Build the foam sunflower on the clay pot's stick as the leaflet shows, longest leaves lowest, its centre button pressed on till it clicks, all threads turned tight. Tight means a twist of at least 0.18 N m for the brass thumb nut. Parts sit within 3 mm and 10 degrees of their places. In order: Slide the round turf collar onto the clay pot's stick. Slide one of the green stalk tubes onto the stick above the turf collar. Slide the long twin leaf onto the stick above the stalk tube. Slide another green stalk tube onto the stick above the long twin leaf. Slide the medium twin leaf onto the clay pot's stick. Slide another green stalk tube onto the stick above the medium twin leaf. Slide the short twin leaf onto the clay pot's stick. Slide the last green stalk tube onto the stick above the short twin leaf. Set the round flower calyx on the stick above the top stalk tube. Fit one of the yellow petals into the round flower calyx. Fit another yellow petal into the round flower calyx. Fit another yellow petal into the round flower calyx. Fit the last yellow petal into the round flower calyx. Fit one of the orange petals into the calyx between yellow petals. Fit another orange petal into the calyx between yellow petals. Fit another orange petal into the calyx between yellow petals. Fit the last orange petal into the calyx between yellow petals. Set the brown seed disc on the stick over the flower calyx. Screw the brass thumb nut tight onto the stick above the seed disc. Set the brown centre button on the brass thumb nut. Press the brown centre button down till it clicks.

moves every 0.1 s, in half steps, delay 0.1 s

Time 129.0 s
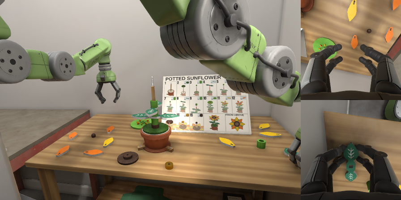C515 R618595376500600500400500507024t518481647i518521647m482522647r482478647e551512342 L440554472500600500400500497044t519530647i518470647m482470646r482530646e418505399

Rt500505498i500494498m500493498r500507498
Rt500509497i500490496m500487496r500512496
R496496497t500511496i500487495m500485495r500514495
R496478497i500487496r500513496
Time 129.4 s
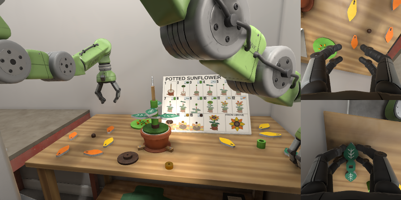C515 R618595376500600500400500507021t519482646i518519646m482521646r482480646e551512342 L440554472500600500400500497044t519530647i518470647m482470646r482530646e418505399

R497456499m500487496
R497446499r500511497
R497450499t499509497
R497468499
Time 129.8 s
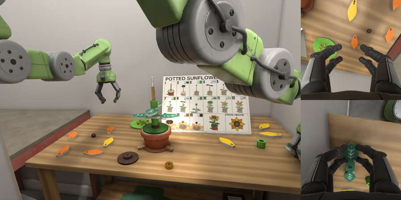C515 R618589376500600500400500507020t519483646i518519646m482519646r482481646e549513341 L441554472500600500400500497044t519530647i518470647m482470646r482530646e418505399

hold
hold
hold
R497494499e504492503 L497496499e503502505
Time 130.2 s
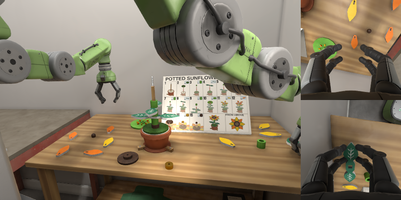C515 R618585376500600500400500507020t519483646i518518646m482519646r482482646e549512341 L440554472500600500400500497044t519530647i518470647m482470646r482530646e418505399

R497482499e504482503 L497484499e503488505
R497466499e501472502 L497468499e503474505
R497454499e501466502 L496454497e503462505
R496458497e501466502 L496458497e503464505
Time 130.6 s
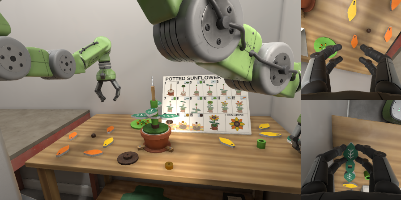C515 R618582376500600500400500507020t519483646i518518646m482519646r482482646e549509341 L441551473500600500400500497044t519530647i518470647m482470646r482530646e418502399

R496464497e503466501 L496464497e503464505
R496468497e504466503 L499470498e503468505
R497466499e504466503 L499468498e503466505
R497464499e504466503 L497466499e502466504
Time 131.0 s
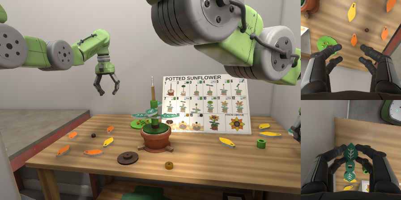C515 R618574376500600500400500508020t519483646i518518646m482519646r482482646e549503341 L440543472500600500400500497044t519530647i518470647m482470646r482530646e418495399

R497464499e504466503 L496466497e502466504
R497464499e504466503 L497468499e503468505
R497468499e504466503 L497470499e503468505
R497468499e504466503 L497468499e503468505
